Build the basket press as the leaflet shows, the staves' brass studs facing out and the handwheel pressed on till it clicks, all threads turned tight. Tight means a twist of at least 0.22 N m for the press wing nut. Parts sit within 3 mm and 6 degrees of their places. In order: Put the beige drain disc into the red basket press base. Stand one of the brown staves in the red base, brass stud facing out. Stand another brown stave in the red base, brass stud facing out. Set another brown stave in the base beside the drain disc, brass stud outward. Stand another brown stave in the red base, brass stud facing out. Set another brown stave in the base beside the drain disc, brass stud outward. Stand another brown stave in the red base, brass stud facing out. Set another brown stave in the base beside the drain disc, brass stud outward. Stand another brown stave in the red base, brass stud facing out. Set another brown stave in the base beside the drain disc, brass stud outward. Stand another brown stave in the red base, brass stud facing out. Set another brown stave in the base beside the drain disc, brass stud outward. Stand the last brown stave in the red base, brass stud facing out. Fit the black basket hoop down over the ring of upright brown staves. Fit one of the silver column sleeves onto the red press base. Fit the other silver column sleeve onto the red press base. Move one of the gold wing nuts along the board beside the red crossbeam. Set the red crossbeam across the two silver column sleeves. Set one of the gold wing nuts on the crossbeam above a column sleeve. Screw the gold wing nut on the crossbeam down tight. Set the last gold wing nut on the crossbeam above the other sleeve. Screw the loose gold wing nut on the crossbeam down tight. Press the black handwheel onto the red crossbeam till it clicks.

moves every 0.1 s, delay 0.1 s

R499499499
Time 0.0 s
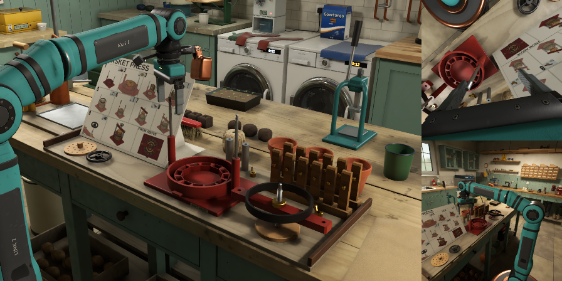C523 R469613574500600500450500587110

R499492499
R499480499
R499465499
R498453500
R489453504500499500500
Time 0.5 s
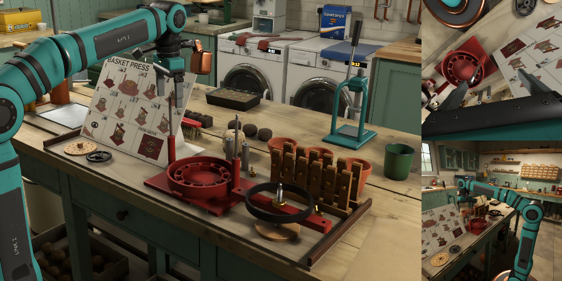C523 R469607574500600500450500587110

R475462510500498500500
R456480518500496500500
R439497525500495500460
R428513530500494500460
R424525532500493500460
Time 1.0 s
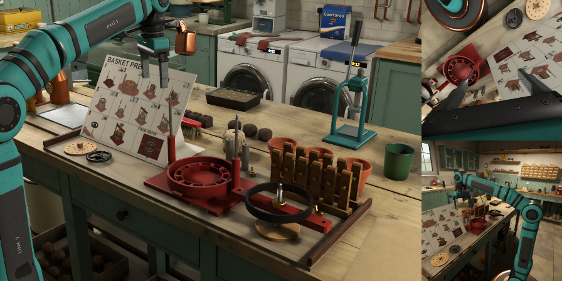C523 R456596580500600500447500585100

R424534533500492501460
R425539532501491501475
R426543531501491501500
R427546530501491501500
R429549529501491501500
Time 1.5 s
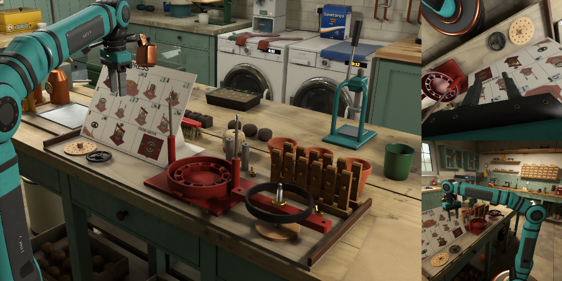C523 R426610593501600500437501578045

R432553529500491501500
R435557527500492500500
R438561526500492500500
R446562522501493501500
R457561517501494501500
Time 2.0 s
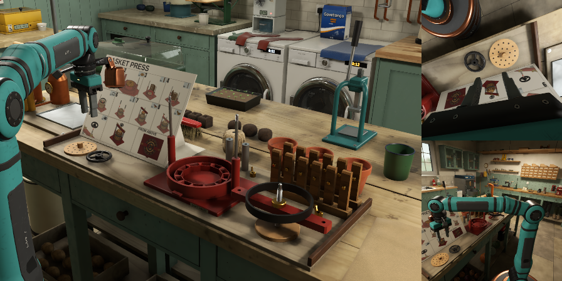C523 R400632604501600499429501570045

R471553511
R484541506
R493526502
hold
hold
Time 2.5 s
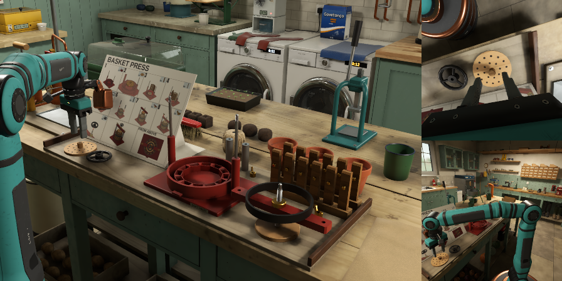C523 R391650609500600500426500567045

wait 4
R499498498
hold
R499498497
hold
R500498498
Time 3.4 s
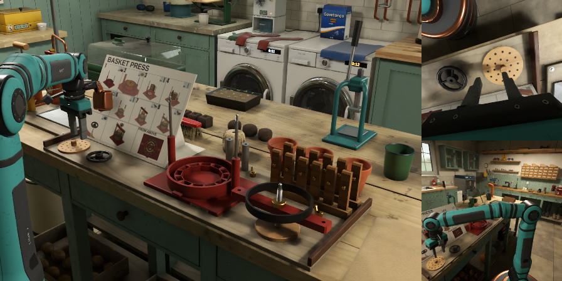C523 R391651608500600500426500567045

hold
hold
R494492503
R488487506
R481488510
R479495512
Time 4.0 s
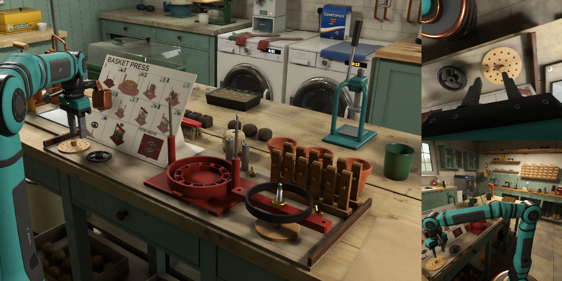C523 R390649609500600500426500567045

R484504509
R491508505
R497507501
hold
hold
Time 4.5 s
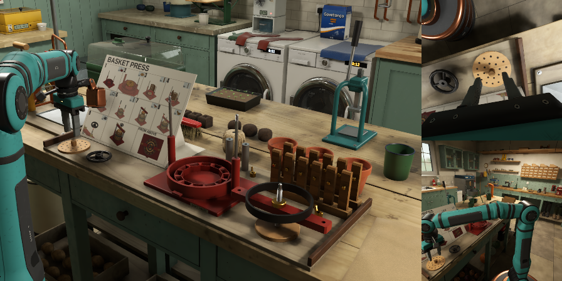C523 R384650613500600500426500567045

hold
hold
R500506499
R500513499500499500500
R500520499
R500522499
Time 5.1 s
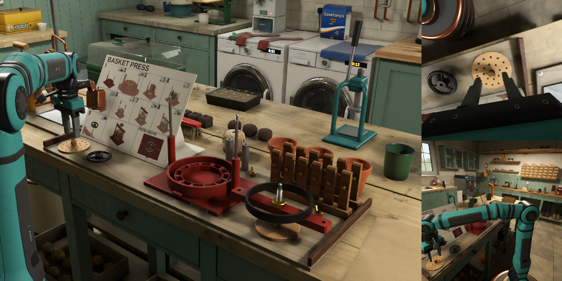C523 R384652613500600500426500567045

R500518499
R500514499500500500460
R500507499500500500460
R500503499501500500461
hold
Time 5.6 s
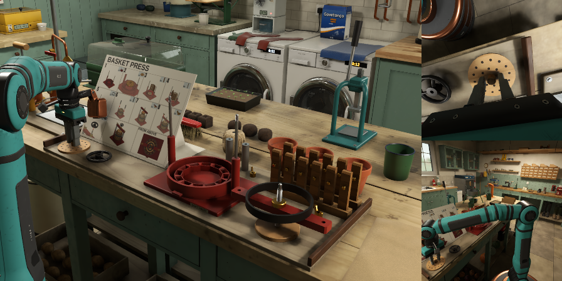C523 R384659613500600500425500567018

R500498499
R500489499500500500500
R500475499
R500454498
R500436498
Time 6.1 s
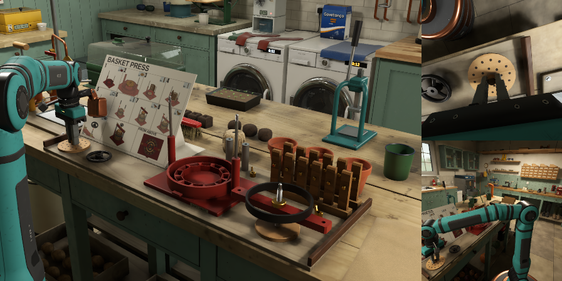C523 R384657613500600500425500567017

R501422497
R503414496
R507411494
R512411491
R522415485
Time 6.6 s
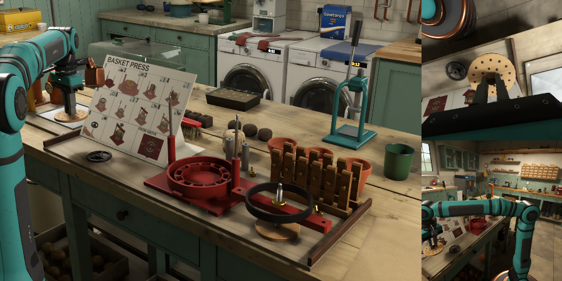C523 R385629612500600500425500567017

R532422479
R545439471
R556456464
R565473458
R571482454
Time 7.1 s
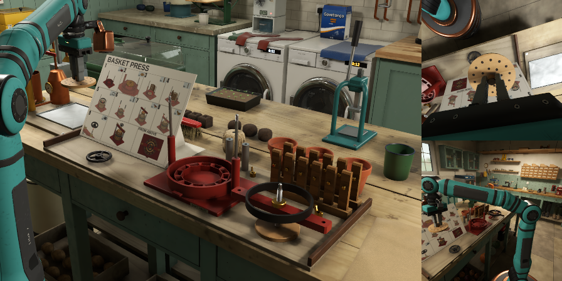C523 R399600604499600500425499567017

R574487452500499499500
R576489451
R577489450
R577490450
R577490450
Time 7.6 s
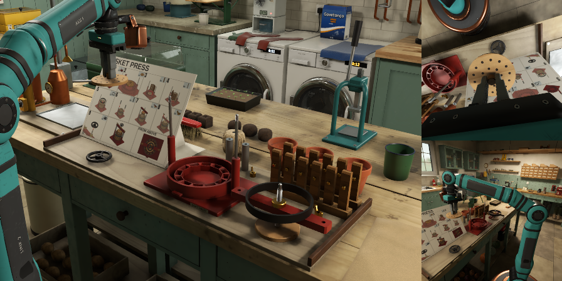C523 R427595586499600500425499566017

R577490451
R577489451
R577489451
R577490451
R575492451
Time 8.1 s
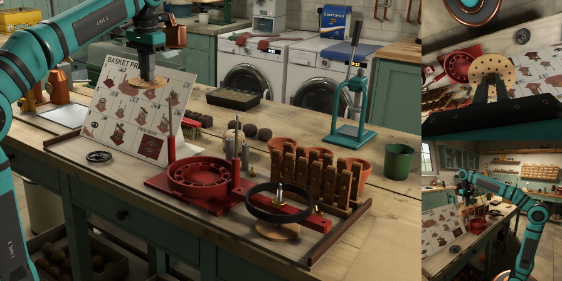C523 R458591567499600501425499566017

R570501455
R563515460
R551538467499499499500
R540559474
R528575481
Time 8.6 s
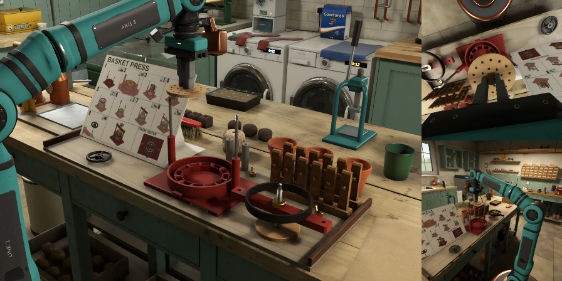C523 R486595550499600500425499566017

R519584487
R511589493
R505589496
R501582498
R500571498
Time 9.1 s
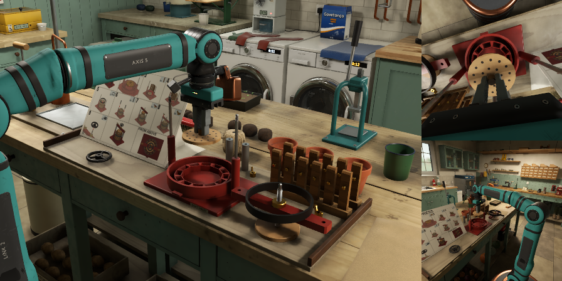C523 R493625546500600500424500565017

R499553499
R499536499
R499520499
hold
hold
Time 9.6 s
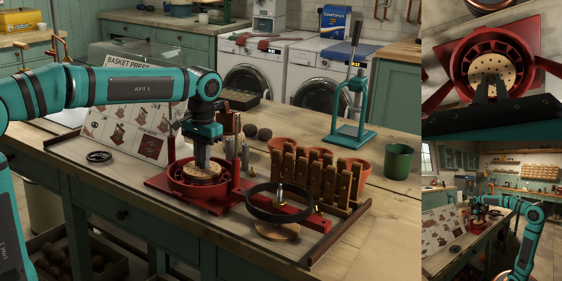C523 R493647546500600500424500565017

hold
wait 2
R499498501
R499499501
R498501501
R499503500
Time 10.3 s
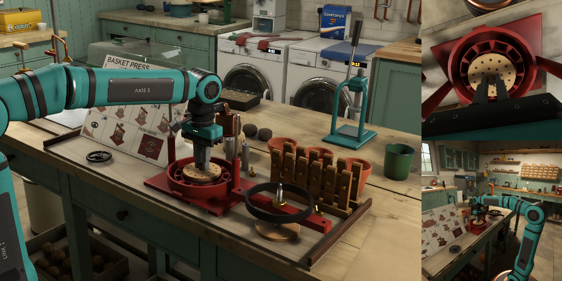C523 R493648546500600500424500565017

R499505500
R499505500
R499506500
R499506500
R499506499
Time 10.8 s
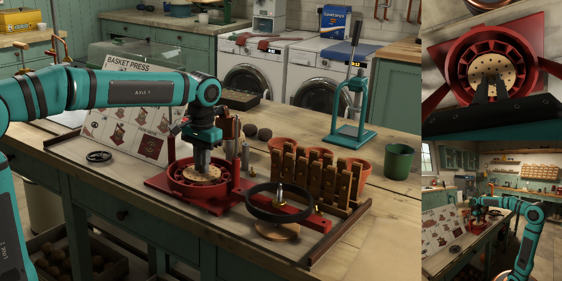C523 R493650546500600500424500565017

R499506499
R499506499
R499506499
R500506500
R500505500
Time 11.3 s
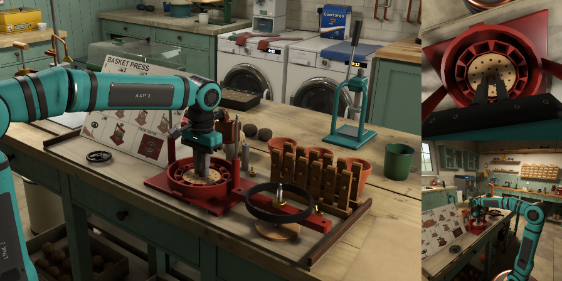C523 R493653546500600500424500565017

R500503500
hold
R499501499
hold
hold
R499499499
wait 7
R499499499500500500518
hold
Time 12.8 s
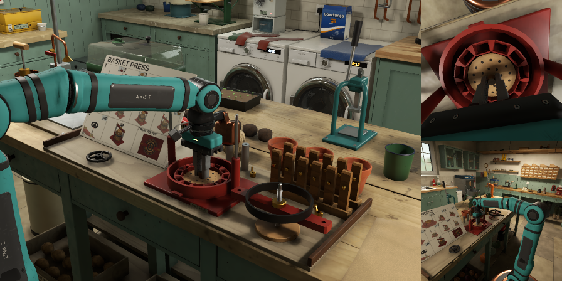C523 R493654546500600500424500565017

hold
hold
R500497500
R500489500
R501480501501501500500
R505473504502505499500
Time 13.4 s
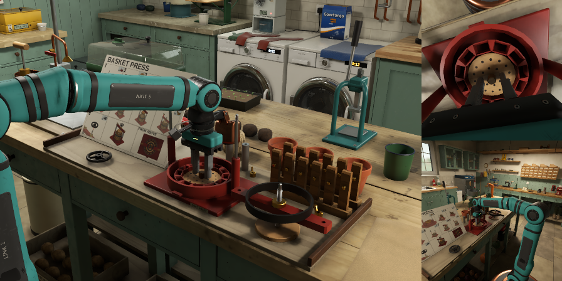C523 R493653546500600500424500565035

R512471508503511497500
R525472516505520495500
R536475521506528492500
R545477521507535489500
R548478516507540487500
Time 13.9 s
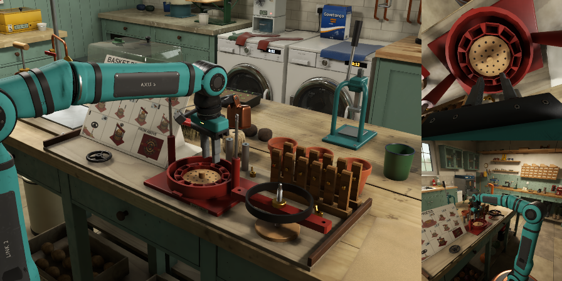C523 R501642551506600505441500580035

R549477508506542485500
R549478502505543484500
R550477496503544483500
R549477492501544483500
R549477487499544483500
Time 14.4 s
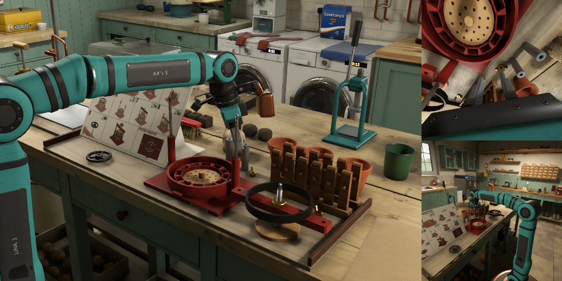C523 R520634554528596501495500600035

R548477481497543484500
R545478474495541485500
R541480468494537486500
R534486467494530489500
R526493471495523492500
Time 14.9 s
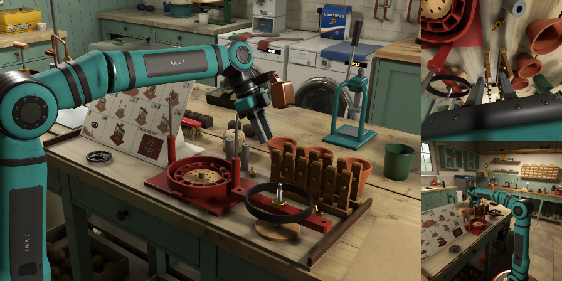C523 R539626546541588477549500587035

R516503480496514495500
R508508489
R502507495499503499500
R500504498
hold
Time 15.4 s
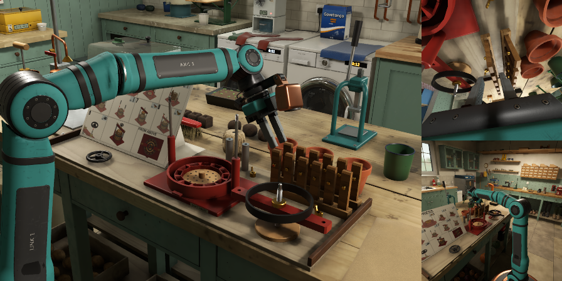C523 R544627540541585467562500578035

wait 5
R499499500
hold
hold
hold
R499506500
R499513500
R499519500499500499500
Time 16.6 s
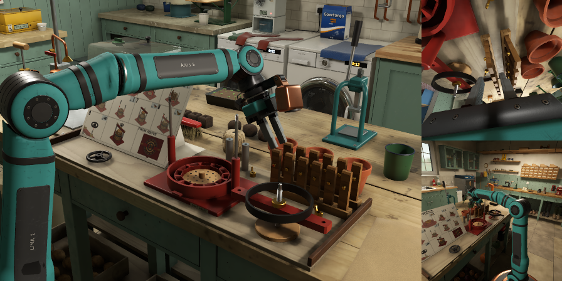C523 R544628540541585467563500578035

R500521500
R499518500
R499514500500500500466
hold
hold
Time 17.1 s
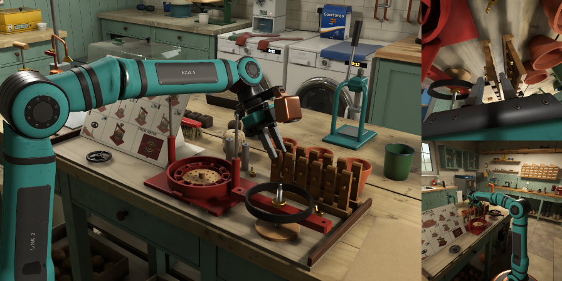C523 R544636540542584466563500578024

R499500499
R500498499
R500489499
R500477499500498500500
R499459501500492500500
